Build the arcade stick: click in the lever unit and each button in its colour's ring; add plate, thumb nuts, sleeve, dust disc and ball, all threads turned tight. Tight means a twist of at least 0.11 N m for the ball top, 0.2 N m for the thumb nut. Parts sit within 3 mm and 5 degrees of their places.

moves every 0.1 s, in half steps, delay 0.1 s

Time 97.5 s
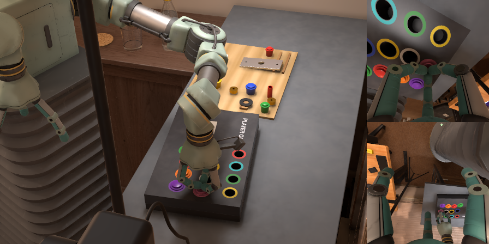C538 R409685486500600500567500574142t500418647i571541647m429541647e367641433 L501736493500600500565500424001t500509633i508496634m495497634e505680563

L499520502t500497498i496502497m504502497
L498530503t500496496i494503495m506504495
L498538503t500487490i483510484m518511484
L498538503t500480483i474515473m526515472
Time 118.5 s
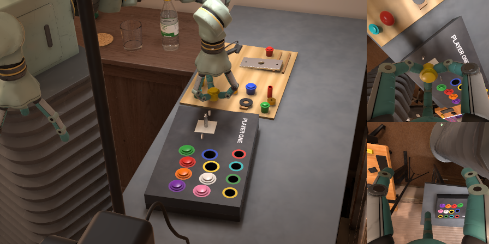C538 R410685486500600500567500574142t500418647i571541647m429541647e367641433 L511722564500600500594500465024t500521631i517491632m483490631e509673634

L486490353498514499500
L488496355498514499500
L487506356500514500500
L487518359500512500500
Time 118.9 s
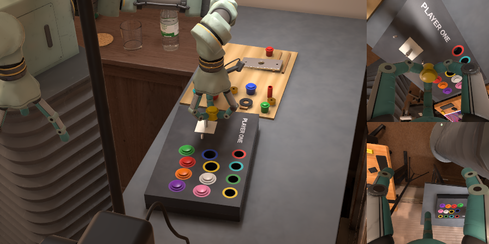C538 R410685486500600500567500574142t500418647i571541647m429541647e367641433 L509720541500600500591500458024t500521631i517491632m483490631e515674610

L487540372498512499500
L490560389498510499500
L493568424
L494564458498504499500t500495498i492505495m507505496
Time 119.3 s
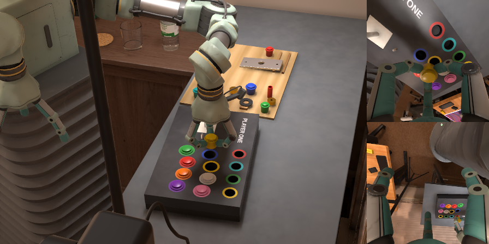C538 R410685486500600500567500574142t500418647i571541647m429541647e367641433 L507727518500600500588501452024t500521631i517491632m483490631e514677589

L497546485
L497532498
L499516502
hold
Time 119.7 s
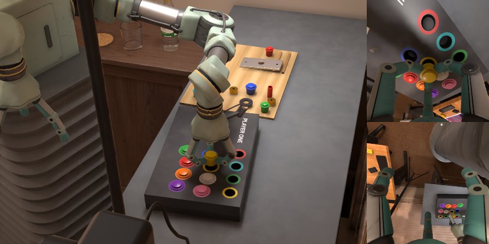C538 R409685486500600500567500574142t500418647i571541647m429541647e367641433 L507735514500600500587500451024t500521632i516491632m482491631e512682584

hold
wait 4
L499498504
hold
hold
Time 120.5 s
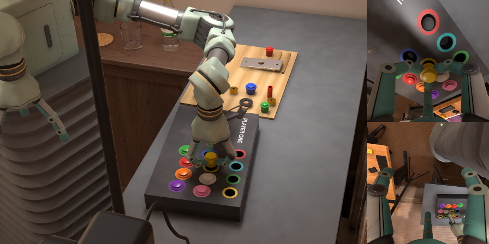C538 R410685486500600500567500574142t500418647i571541647m429541647e367641433 L507735514500600500587500451024t500521632i516491632m482491631e511683584

hold
hold
L499502502t500497499i496503498m504503498
L499508502t500500501i499500500m501500500
L499516502t500502500i501499500m499499500
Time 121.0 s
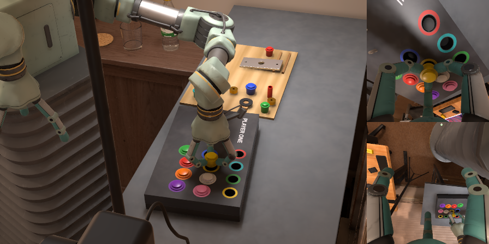C538 R410685486500600500567500574142t500418647i571541647m429541647e367641433 L507736514500600500587500451024t500522632i517491632m482491632e511683585

L499520502t500503500i502499500m498499500
L499516502t500504499i503498499m497498499
Li503498500m497498500
hold
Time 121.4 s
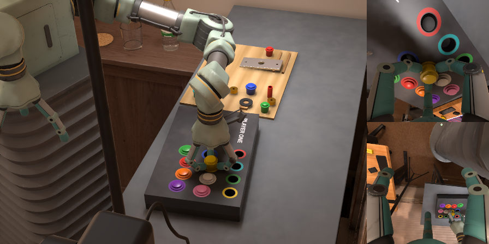C538 R409685486500600500567500574142t500418647i571541647m429541647e367641433 L507739514500600500587500451031t500526632i519490632m479489632e511685585

hold
Li502499500
Li502499500
Lm499499501
Lt500500501i501499501
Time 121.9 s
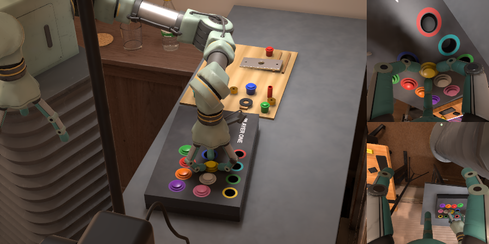C538 R410685486500600500567500574142t500418647i571541647m429541647e367641433 L507739514500600500587500451035t500527632i522488632m478488632e511685585

L497490500t500494501i496502501m504502501
L498480499
L497474498i495502500m505502500
Lt500496500i495503500m505502500
L497488500i495503500m505503500
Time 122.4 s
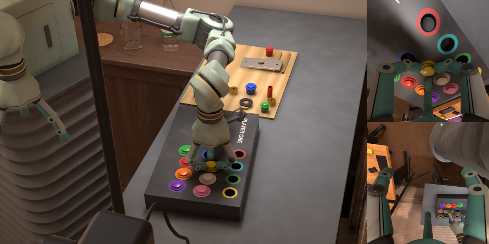C538 R410685486500600500567500574142t500418647i571541647m429541647e367641433 L507737514500600500587500451027t500521633i519489633m481490633e511684585

Lt500497500i495503500m505503500
Lt500496500i495503500m505503500
Lt500496500i495503500m505503500
Lt500496500i495503500m505503500
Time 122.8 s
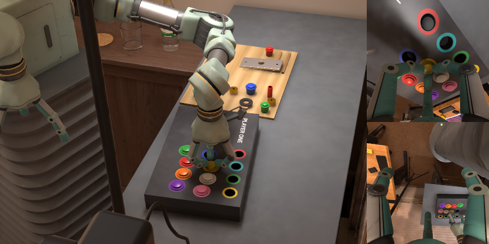C538 R410685486500600500567500574142t500418647i571541647m429541647e367641433 L507736514500600500587500451016t500518633i513493633m487492633e511683584

Lt500495499i495503499m505503499
L499498502t500495499i495503499m505503499
L499500502t500495500i495503500m505503500
L499506502t500496500i496502500m504502500
